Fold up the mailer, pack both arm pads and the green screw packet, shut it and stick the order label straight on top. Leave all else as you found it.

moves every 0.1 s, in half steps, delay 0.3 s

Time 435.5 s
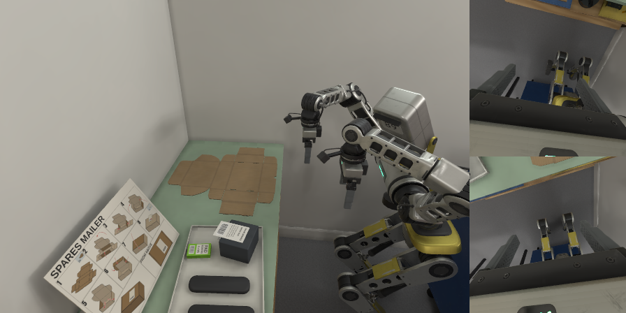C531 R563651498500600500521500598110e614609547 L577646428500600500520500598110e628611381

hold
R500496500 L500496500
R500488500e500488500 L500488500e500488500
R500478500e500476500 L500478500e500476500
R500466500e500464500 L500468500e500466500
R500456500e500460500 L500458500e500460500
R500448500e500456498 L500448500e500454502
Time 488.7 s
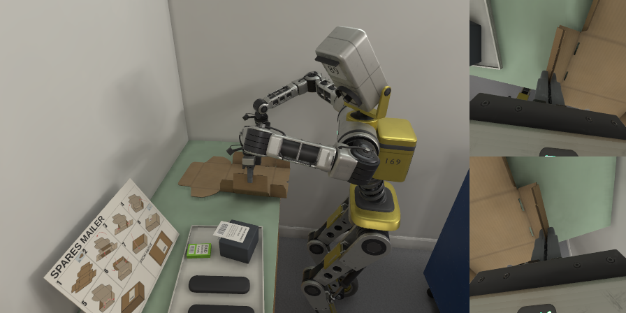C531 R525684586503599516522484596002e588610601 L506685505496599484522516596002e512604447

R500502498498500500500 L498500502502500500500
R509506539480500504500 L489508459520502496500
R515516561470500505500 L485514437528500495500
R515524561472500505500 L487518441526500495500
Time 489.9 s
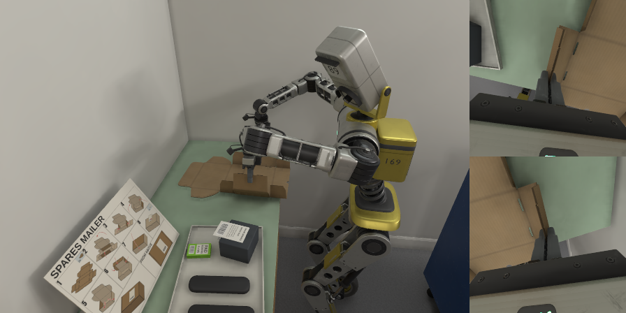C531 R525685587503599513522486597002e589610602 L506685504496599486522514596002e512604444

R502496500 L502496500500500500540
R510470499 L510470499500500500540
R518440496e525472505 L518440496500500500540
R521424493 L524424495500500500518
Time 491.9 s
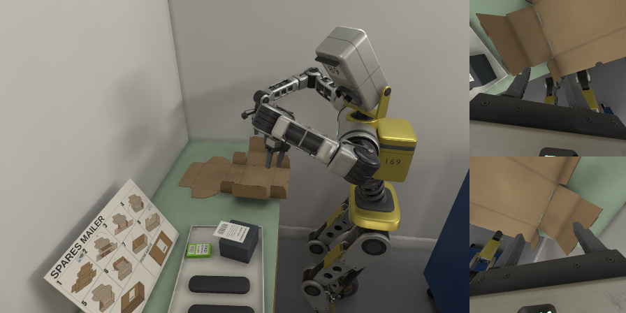C531 R523671573499600508451493587088e587605600 L533674515477597490579525556060e521593459

R482538482494430497500 L554550552495570511500e520564550
R482538486496436498500 L552546548495564511500e513576539
R489524491498460498500 L532528531496540504500e509552523
R496508498498484500500 L511510511500514502500e500516504
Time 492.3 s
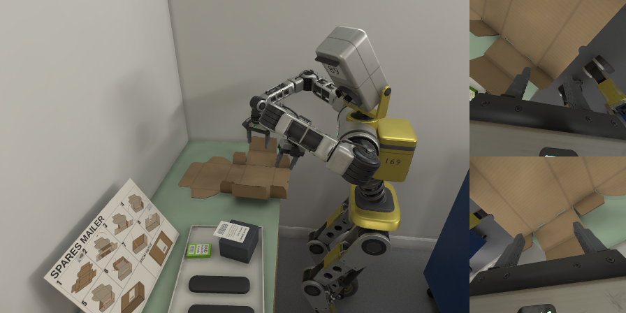C531 R518677567499600502414498551088e582607598 L545684525467594500594533509060e527599473

hold
hold
hold
hold
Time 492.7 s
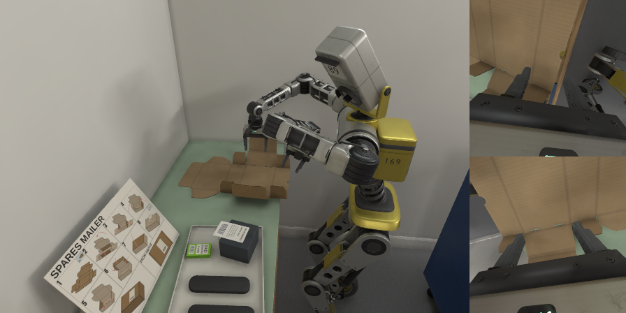C531 R516682565500600500402500522088e578610596 L552690532463593508590538479060e529609478

R500544498 L498524498e496528500
R500586496 L498548496e489554495
R500608498e489530495 L494558497e491564495
R500602498e479546490 L490556499e493566491
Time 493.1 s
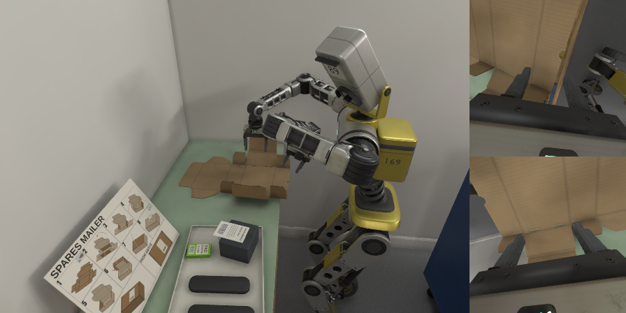C531 R516685565500600500402500522088e578611596 L552692532463593509590538479060e529611478

R500586498 L486554502e497562492
R502570498 L482556504e494560485
R500548500 L480554504e498562484
R500534500 L480548504e500556484
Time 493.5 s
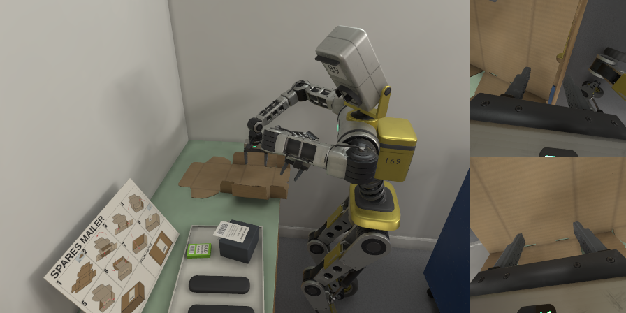C531 R516705564500600500402500522088e575618595 L551703531463593509590538479060e527622477

R498516500 L478526505e496534484
L478504505e492516485
L484488504500500498500e493508489
L492480503e493504489
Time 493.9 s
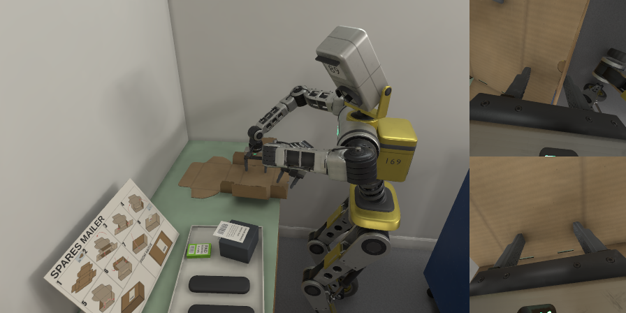C531 R516713564500600500402500522088e573624593 L546713532463593509590538479060e527636473

L492474503500500498500
R502514500500500500500 L490468503500500498500
L487464506500500498500
L483462506500500496500
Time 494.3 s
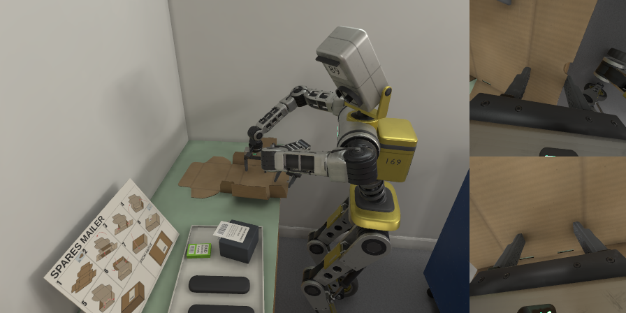C531 R516713564500600500402500522088e573624593 L544711532464593508591537479060e526637471

L475460509499500494500
L469462510499498490500
L463466510498498486500
L459472511498500484500
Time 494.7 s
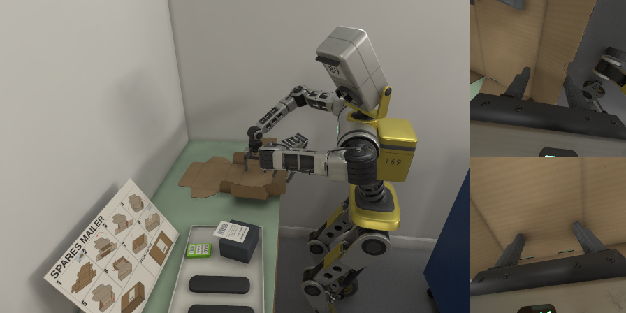C531 R516713564500600500403500522088e572624593 L542704533468594508592533478061e524634470

L453478514498500484500
L449484514496498486500
L447490512497498488500
L455500511497500490500
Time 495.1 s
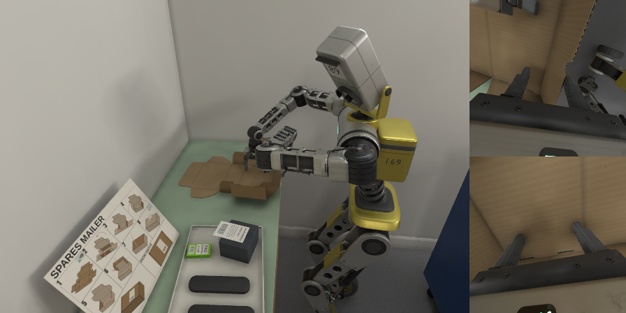C531 R516713564500600500403500522088e572624593 L536697534479598505595522478061e521631466

L482532504496500484500
L514564498495500476500
L532580494496500482500e514546502
L533574492499498490500e512536503
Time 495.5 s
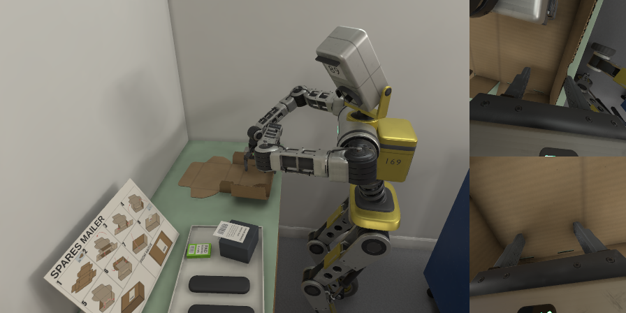C531 R516713564500600500403500522088e572624593 L527696537489599503597512477060e520631465

L520546496
L506518499500500500500
L498504500
hold
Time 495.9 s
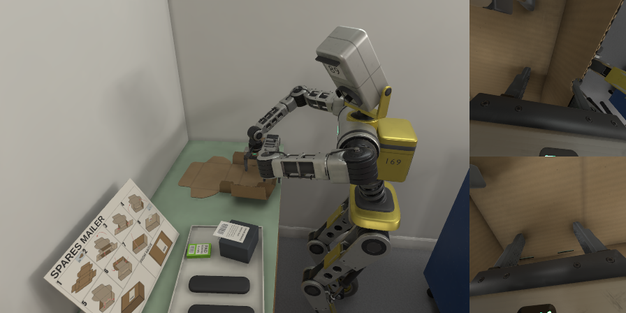C531 R516713564500600500403500522088e572624593 L534711535501600500597500478060e523641465

L496500500500500500460
L496500502500500500460
L496500502500500500460
L496502500500498500478
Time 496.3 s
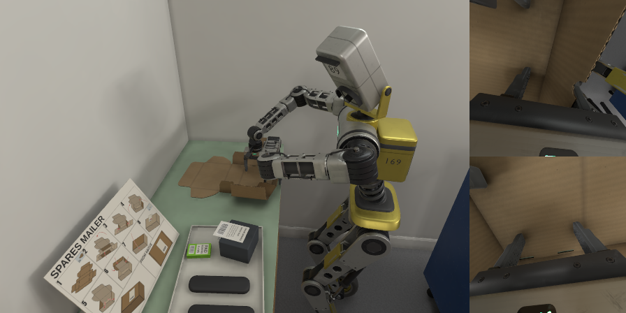C531 R516713564500600500403500522088e572624593 L534712535500600500597500477060e523641465

L498502500
hold
R500508502
R479478511 L502512500
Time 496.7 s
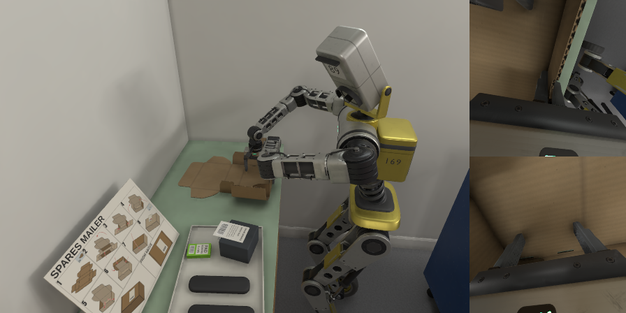C531 R516713564500600500403500522088e572624593 L533711535499600501597501477002e523641465

R452448524 L502522500
R423448533 L502524500
R408474541 L502524500498500496500
R415492548
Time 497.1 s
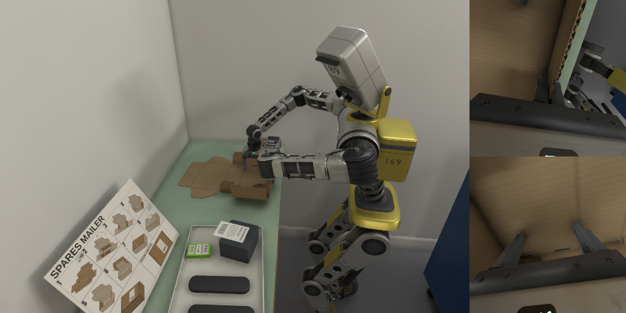C531 R513710566500600500402500522088e572624592 L533711535499600501597502477002e523641465

R436494556
R469500560
R495504557
R504504538e507494507
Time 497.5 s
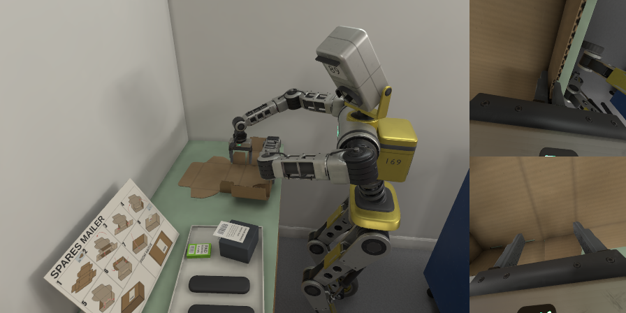C531 R495704575500600500402500522088e564625585 L533711535499600501597501477002e523641466

R502502516e502492504
hold
hold
hold
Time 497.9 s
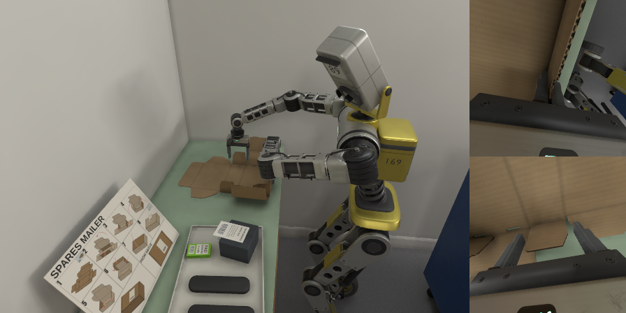C531 R494704584500600500402500522088e562627583 L533711535499600501597501477002e523641466

hold
R498504502
R496506502
hold
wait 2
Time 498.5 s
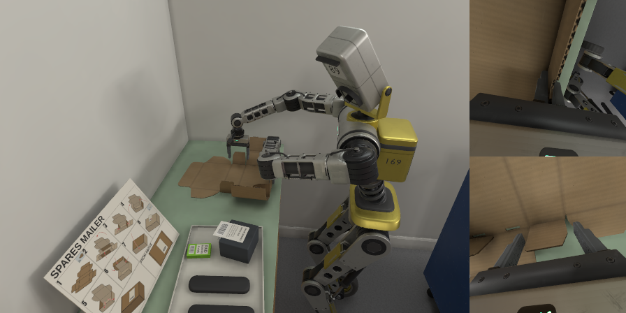C531 R494704584500600500402500522088e562626583 L533711535499600501597501477002e523641466

R510502501
R520502498500502500500
R522502497
R520502498
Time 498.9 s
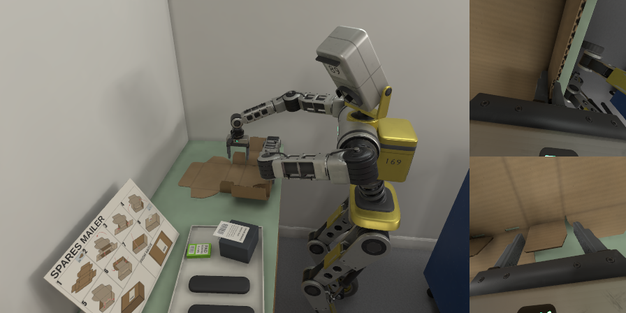C531 R494704584500600500402500522088e562626583 L533711535499600501597501477002e523641466

R522500495
R524498495
R522496497
R520494498
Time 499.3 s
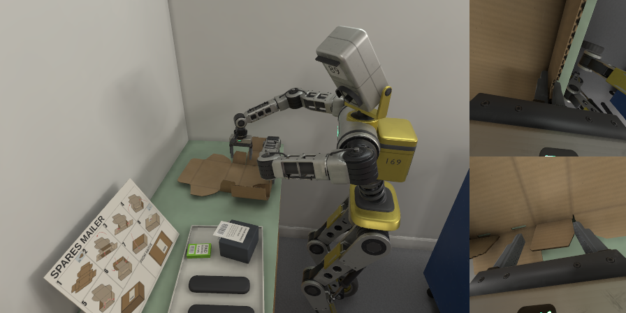C531 R498704583498600500403498523089e566625587 L533711535499600501597501477002e523641466

R524492497
R530490497
R536490496
R538490494 L496524498
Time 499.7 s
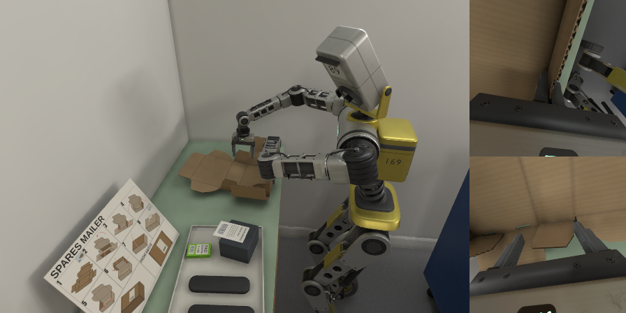C531 R501701582497600501403497523090e569623590 L534711535500600501597500476002e523641466

R539492491
R543496493
R545500493e526486513
R547504490
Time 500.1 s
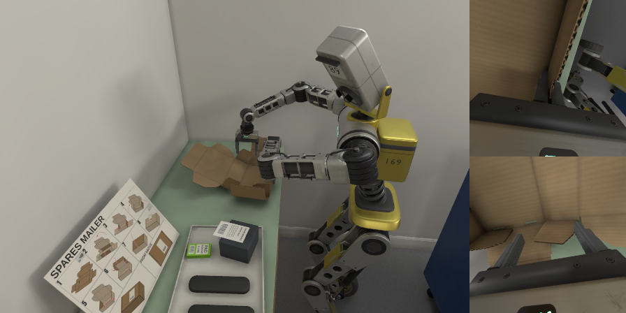C531 R507696581497600501403496523089e575619595 L534711535500600501597500475002e523641466

R547508490
R547514492
R543520493
R539524493
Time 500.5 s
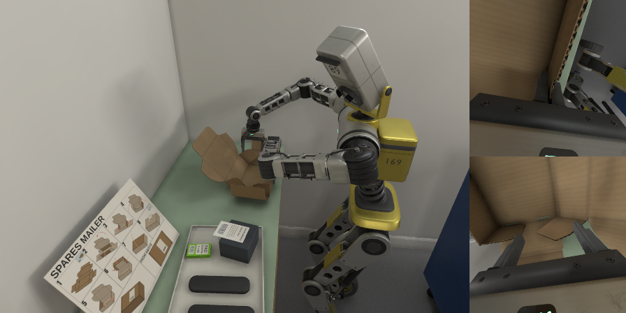C531 R513693579496600501403496523089e580616598 L534711535500600501597500475002e523641466

R536528496
R532530496497500490500
R528530495496500486500
R522528495496500482500
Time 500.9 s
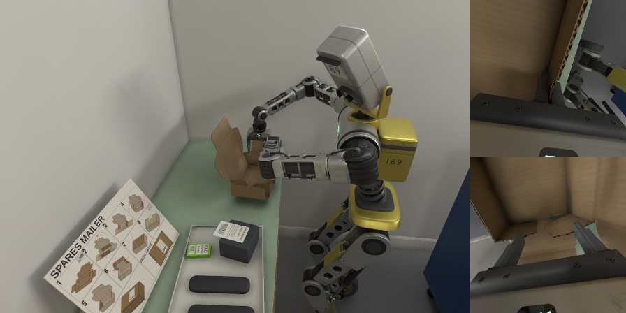C531 R521694577496600501403496523088e586616601 L534711535500600501597500475002e523641466

R514524498
hold
hold
hold
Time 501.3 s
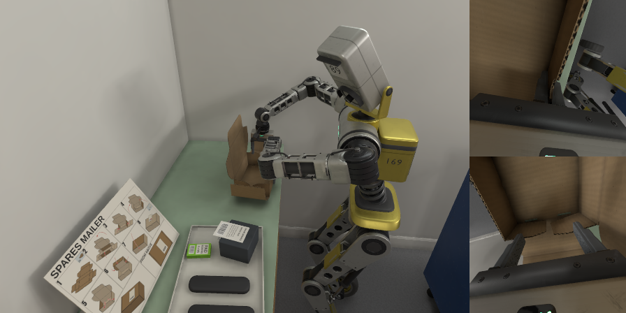C531 R525695576500600501403500523087e588616602 L534711535500600501597501475002e523641466

L496504502500500500500
hold
hold
hold
L498502502500500500500
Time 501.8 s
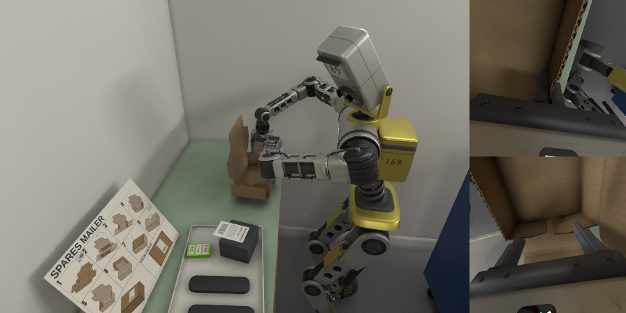C531 R525695576500600500403500523087e588616602 L534711535499600501597501475002e523641466

hold
hold
hold
L498502502500500498540
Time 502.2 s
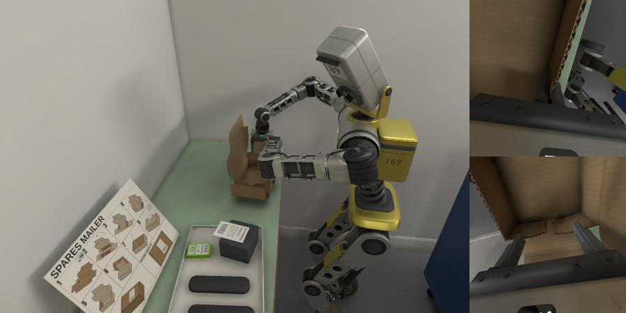C531 R525695576500600500403500523087e588616602 L534711535499600501597502474002e523641466

R504524502 L498502502500500498540
R504526502 L498504502500498498540
L498512500498494498514
L498512498498494498500
L500466496
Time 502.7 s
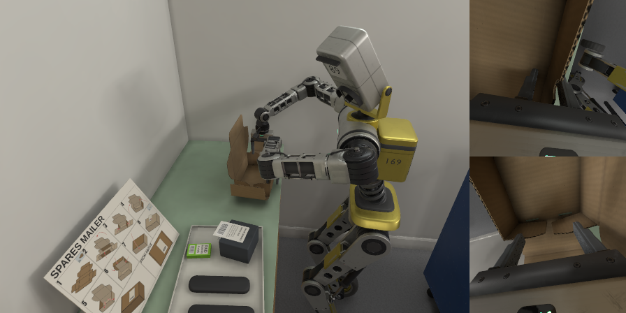C531 R525695576501600500403501523088e588616602 L534711535499600501597501474042e523641466

L499410494
L494384485502496500500
L486388469504486502500e463438458
L471406443506466503500e458448432
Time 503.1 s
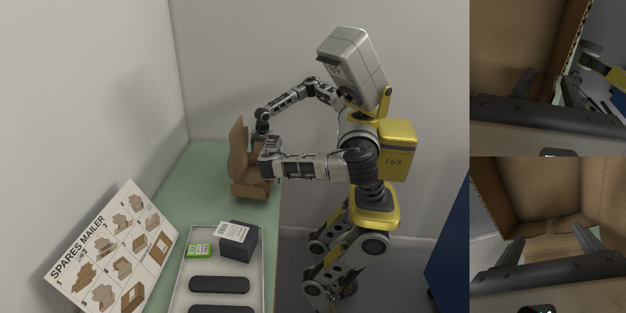C531 R525695576501600500403501523087e588616602 L534707535500600500597501477050e522640465

L458426420511448505500
L449440407513438507500
L445450408513436509500
L442466420513434509500
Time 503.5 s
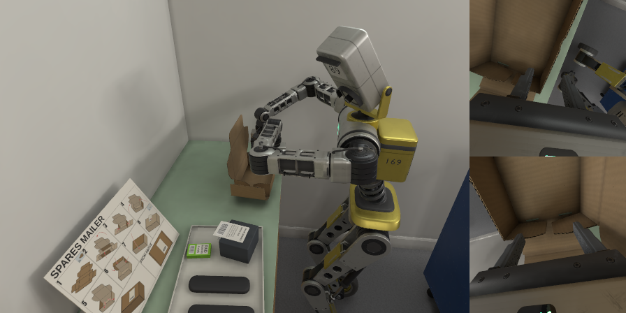C531 R525695576501600500403501523087e588616602 L529682523496600506600504500050e512627450

L440486431513434507500
L436500437515434506500
L435506441515434508500e504502427
L435508443513434509500
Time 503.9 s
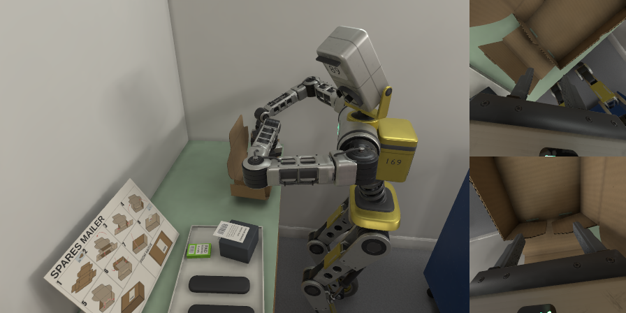C531 R525695576501600500403501523087e588616602 L519674507486598512591508541050e509624433

L433510443513436509500
L433520441515436508500
L435532443515440508500
L447568456509458505500
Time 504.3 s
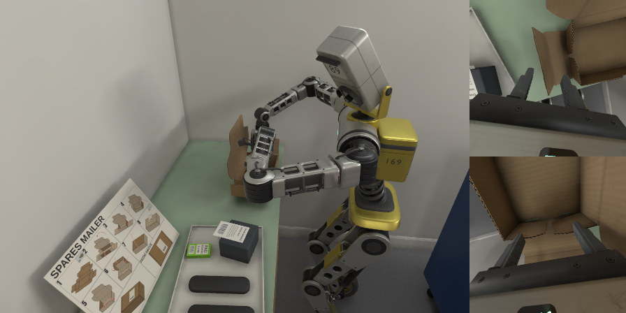C531 R525695576501600500403501523087e588616602 L504675492472595513555505583050e510625414

L461594472502480504500e512536480
L479568488500492502500e507524491
L492526499
L496504502
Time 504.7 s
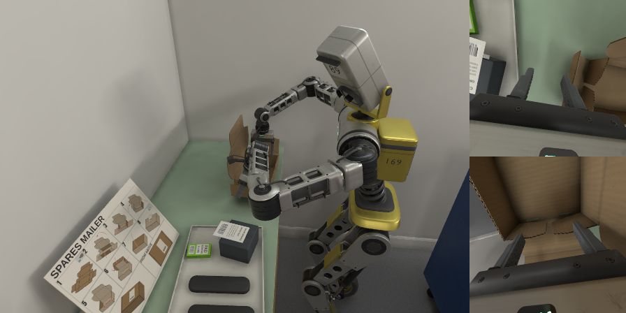C531 R525695576501600500403501523087e588616602 L494685482465593510527500596050e512630406

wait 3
L496502504
hold
L496502504
hold
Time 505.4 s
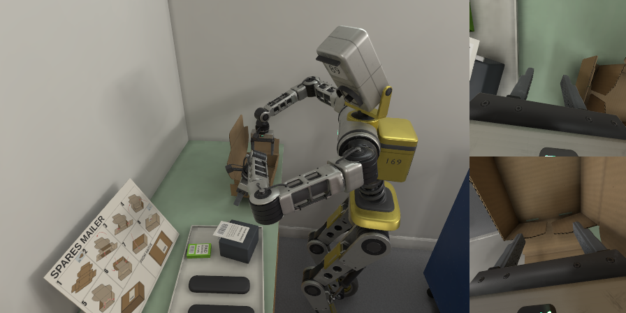C531 R525695576501600500403501523087e588616602 L492691481463593509525500597050e513633405

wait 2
L509516541510500497500
L517526581521500493500
L520518584539500489500
L516502571555500486500
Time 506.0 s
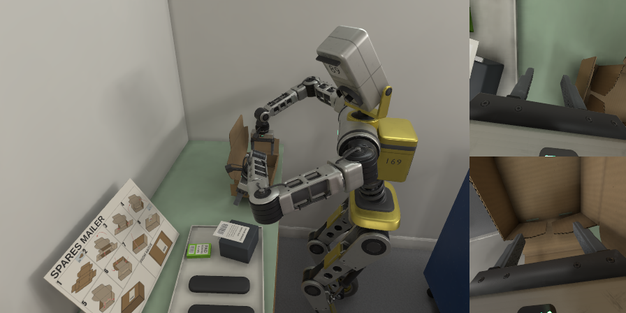C531 R525695576501600500403501523087e588616602 L492691482463593509525500597050e513633405

L516496565561500485500e520528461
L516498571559502485500e521536473
L517502573551502486500e519542492
L516508569541500487500e515542508
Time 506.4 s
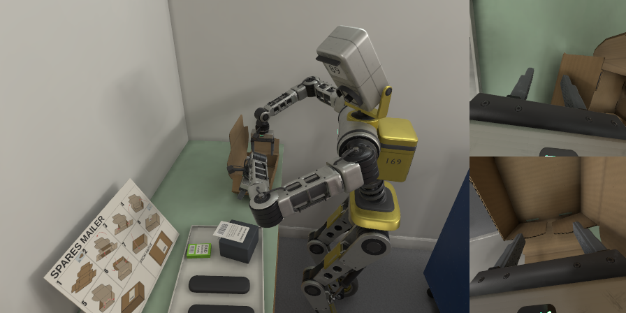C531 R525695576501600500403501523087e588616602 L496694498470589534524472593049e515641407

L513510563525500493500
L510514551504500500500
L506520538477502507500
L505526528453502512500
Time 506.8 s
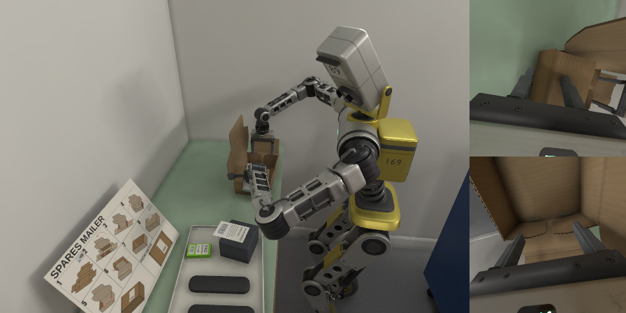C531 R525695576501600500403501523087e588616602 L500693512478572566519437575050e518649405

L502532520439500515500
L501536512435498516500e483468617
L498538504443500515500e494472603
L498538500453500512500
